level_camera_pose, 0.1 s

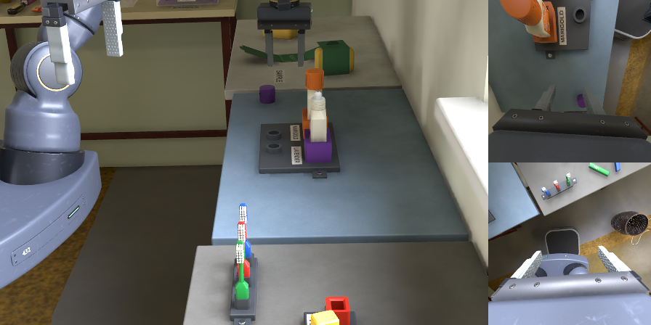R -208 284 946, 0 100 0, -36 0 -93, 110. L 69 496 1596, 0 100 0, -99 0 15, 54. Camera 625, -2 42 91, 100 4 0
R448571487500600500464500407110 L517624649500600500401500515054

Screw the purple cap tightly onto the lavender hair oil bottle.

L514628657500600500401500486054
